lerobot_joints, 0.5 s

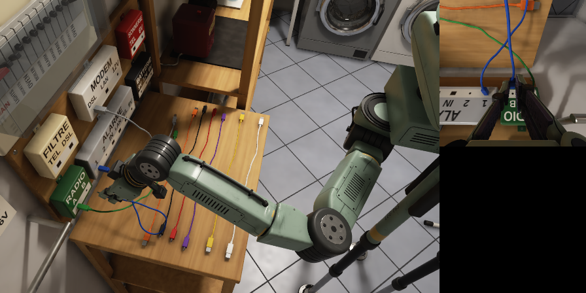R joints -73 94 72 82 -86 -73 -10, 846 306 161, 57 -1 -82, 0 100 0, 11. Torso joints 596. Base. Camera 540 638 873, 9 -60 -79, -97 -22 6
{"j1.pos": -73.1, "j2.pos": 94.1, "j3.pos": 72.4, "j4.pos": 82.5, "j5.pos": -86.1, "j6.pos": -73.4, "j7.pos": -10.1, "grip.pos": 9, "t1.pos": 595.9, "forward.pos": 0.0, "left.pos": 0.0, "turn_left.pos": 0.0}

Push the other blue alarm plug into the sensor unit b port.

{"j1.pos": -72.4, "j2.pos": 94.0, "j3.pos": 72.6, "j4.pos": 81.7, "j5.pos": -85.4, "j6.pos": -73.1, "j7.pos": -10.4, "grip.pos": 0, "t1.pos": 595.9, "forward.pos": 0.0, "left.pos": 0.0, "turn_left.pos": 0.0}
